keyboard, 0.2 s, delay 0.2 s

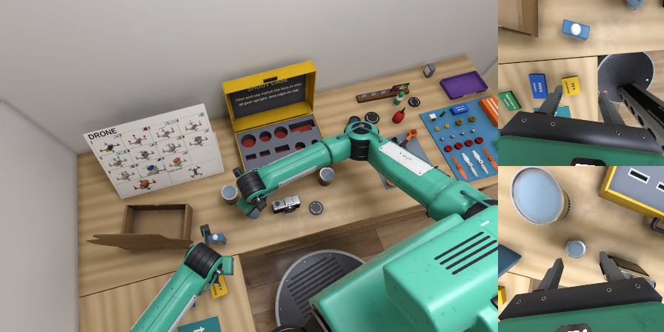R -56 1028 298, 0 100 0, 72 -1 69, 67. L -166 947 82, 1 100 1, 100 0 -1, 66. Base. Camera 1097, -7 91 40, 100 8 0

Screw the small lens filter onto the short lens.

R> a1 f4 L> w1
